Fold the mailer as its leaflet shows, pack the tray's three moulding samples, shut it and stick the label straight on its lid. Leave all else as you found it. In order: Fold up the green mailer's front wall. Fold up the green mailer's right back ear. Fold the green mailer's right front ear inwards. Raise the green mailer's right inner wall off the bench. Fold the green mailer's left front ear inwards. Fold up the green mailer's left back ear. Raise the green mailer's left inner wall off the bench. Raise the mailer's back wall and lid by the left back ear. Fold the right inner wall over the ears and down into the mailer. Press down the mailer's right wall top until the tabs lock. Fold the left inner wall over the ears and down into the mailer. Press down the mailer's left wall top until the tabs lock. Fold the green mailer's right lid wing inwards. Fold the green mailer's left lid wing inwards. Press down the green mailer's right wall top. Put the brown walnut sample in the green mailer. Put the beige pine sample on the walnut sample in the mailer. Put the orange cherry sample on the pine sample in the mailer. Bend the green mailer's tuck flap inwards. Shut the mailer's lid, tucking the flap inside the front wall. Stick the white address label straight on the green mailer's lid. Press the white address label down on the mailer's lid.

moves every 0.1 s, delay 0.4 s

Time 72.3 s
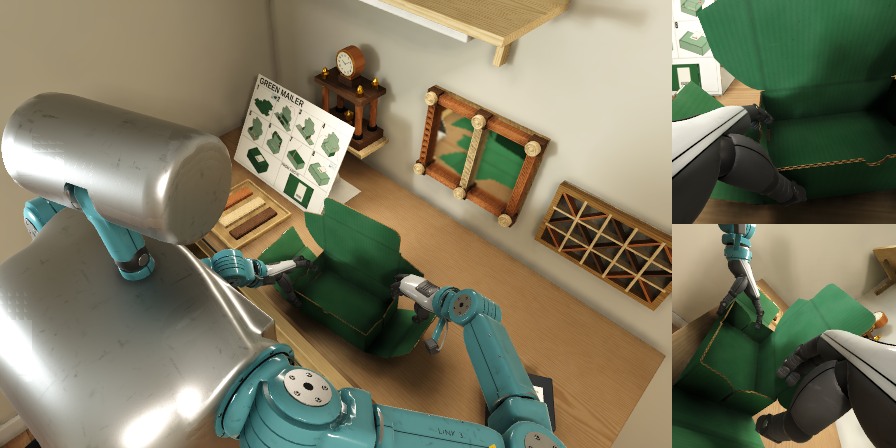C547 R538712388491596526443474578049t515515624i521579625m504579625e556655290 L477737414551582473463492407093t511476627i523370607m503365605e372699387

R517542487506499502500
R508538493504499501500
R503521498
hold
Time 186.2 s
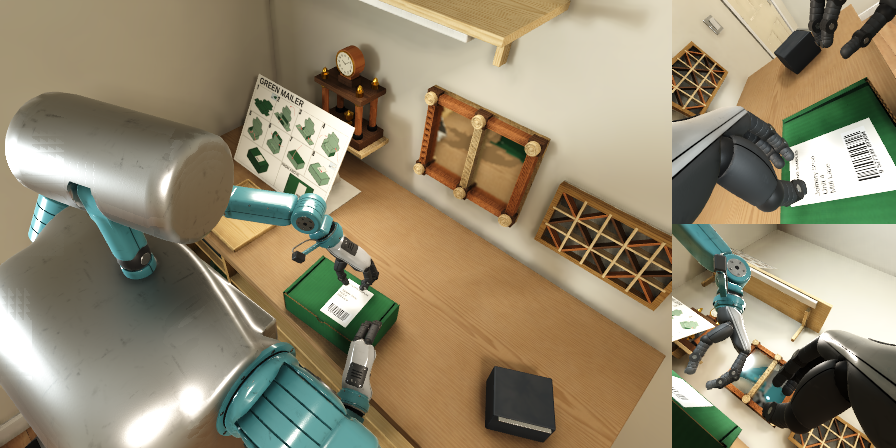C547 R518714373532543585515410540020t516529624i521564626m504564625e536680274 L508723412503600499404504527026t516473624i521432625m504432625e413672433

L498512496
L501512500
L501510500
L501505501
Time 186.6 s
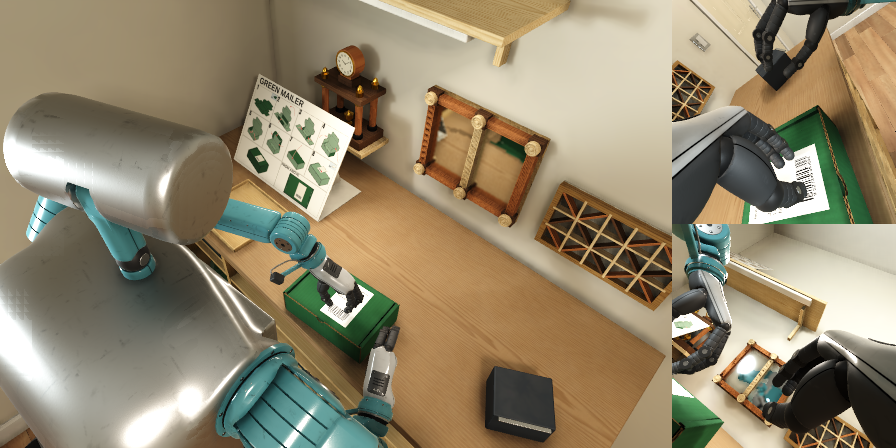C547 R524713370529542586514409540020t516529624i521564626m504564625e540673270 L499724398504600499406504533028t515475624i521432626m504432625e407675432

L503505505
L509505512
L513504517
L514504520
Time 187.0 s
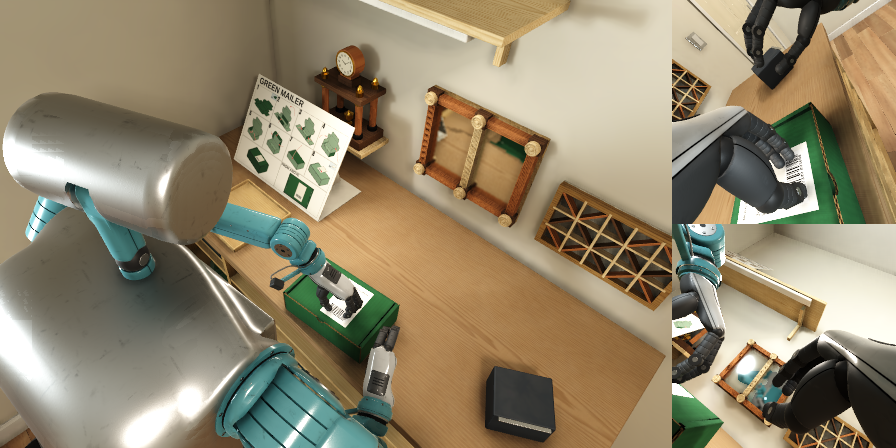C547 R524713370530542586514409540020t516529624i521564626m504564625e540673270 L499727397504600499406504533029t515476624i521432626m504432625e407676431

L511504516
L505504509t495499501
hold
Lt494499501
